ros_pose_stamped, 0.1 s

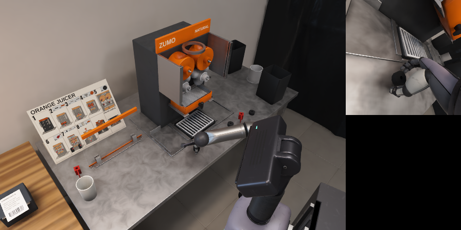R 438 -369 738, 0 0 -100, 48 -88 0, 50, tips 13 8 105, 20 70 105, 6 71 105, -8 34 55. Base. Camera 74 435 1775, 40 -62 -68, -85 -53 0
pose: {position: {x: 0.4376, y: -0.3686, z: 0.7384}, orientation: {x: 0.970, y: 0.245, z: 0.001, w: 0.001}}
gripper: {position: 0.0499}
thumb: {thumb_x: 0.0125, thumb_y: 0.0079, thumb_z: 0.1047}
index: {index_x: 0.0195, index_y: 0.0698, index_z: 0.1051}
middle: {middle_x: 0.0056, middle_y: 0.0709, middle_z: 0.1050}
ring: {ring_x: -0.0081, ring_y: 0.0338, ring_z: 0.0550}
base: {forward: 0.0000, left: 0.0000, turn_left: 0.000}

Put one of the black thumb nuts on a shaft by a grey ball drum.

pose: {position: {x: 0.4376, y: -0.3686, z: 0.7385}, orientation: {x: 0.970, y: 0.245, z: 0.001, w: 0.001}}
gripper: {position: 0.0423}
thumb: {thumb_x: 0.0125, thumb_y: 0.0118, thumb_z: 0.1047}
index: {index_x: 0.0195, index_y: 0.0650, index_z: 0.1051}
middle: {middle_x: 0.0056, middle_y: 0.0660, middle_z: 0.1050}
ring: {ring_x: -0.0082, ring_y: 0.0339, ring_z: 0.0543}
base: {forward: 0.0001, left: 0.0001, turn_left: 0.000}
